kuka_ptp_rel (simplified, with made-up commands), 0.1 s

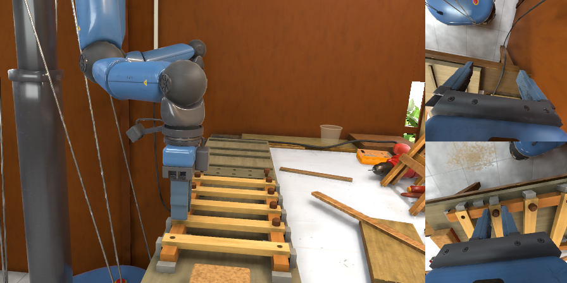R joints 58 1 92 0 -94 -45, 274 -521 77, 0 1 -100, 22 98 1, 25. L joints 18 -9 114 0 -105 -30, 363 305 137, 0 -1 -100, 21 98 -1, 94. Torso joints 814. Base. Camera 241 -1128 349, 13 96 -24, 99 -13 4

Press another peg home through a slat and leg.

R: PTP_REL {A1 -0.02, A2 -0.11, A3 0.21, A4 0.00, A5 -0.06, A6 0.02}
L: PTP_REL {A1 0.15, A2 -0.03, A3 0.01, A4 0.04, A5 0.02, A6 -0.14}
